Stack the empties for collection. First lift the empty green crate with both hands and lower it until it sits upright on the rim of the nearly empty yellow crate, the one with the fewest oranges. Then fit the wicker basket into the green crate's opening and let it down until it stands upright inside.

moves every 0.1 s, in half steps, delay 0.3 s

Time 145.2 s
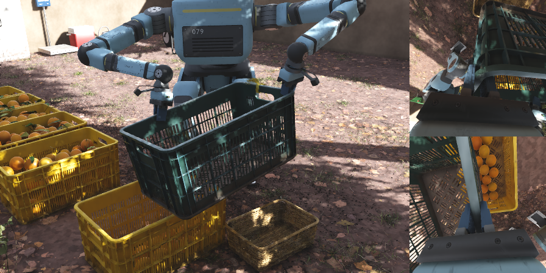C522 R449642647487596475441512580014e372584712 L577622653487595529421507439014e653543703

R400502469493496504500 L402536481492498508500e439528456
R403502470493496504500 L404538480492498508500e433528458
R403500472495496503500 L404536482494498510500e429528461
R403500478495496503500e473490532 L403532487494498508500e431530467
R406500488492498502500e472486534 L405530494494498508500e434530470
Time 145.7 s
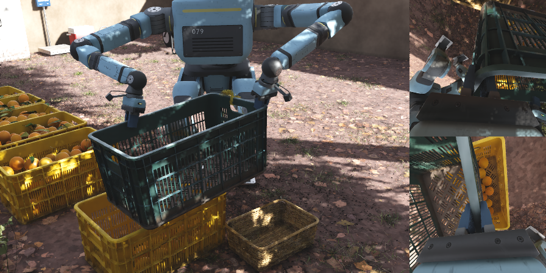C522 R421645638481594472438510578014e362581721 L550634648479594526422500437014e635550688

R421502515494498502500e466488544 L422526517493498506500e451518478
R442506538496498499500e464494551 L441520541495498505500e470510489
R462506552 L460512552e486502495
R475504552 L474508550e493500498
R483502546 L482506542e500498500
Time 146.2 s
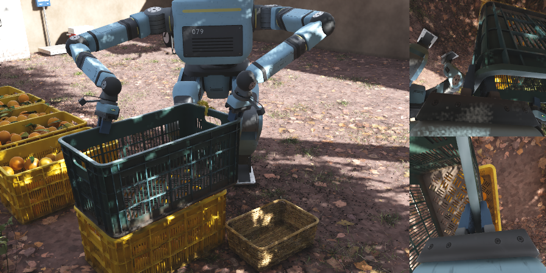C522 R395648635476592470436508577014e355578730 L524645647474594524423495436014e616558678

R489498536 L488502532e500500500
R495494520 L495498518e500498500
R500490506495498497500 L499494504495500503500e500496500
Le504498501
L501494498
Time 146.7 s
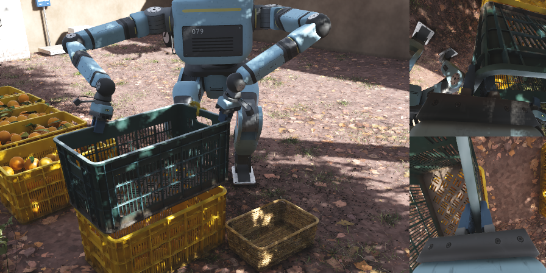C522 R388652647475592471436507576014e348577741 L517649659474593524424495436014e613559677

R502490501
R502494501 L501496498
R502502501 L501504498
R502510501 L501514498e500506500
R502516501 L501520498e493510498
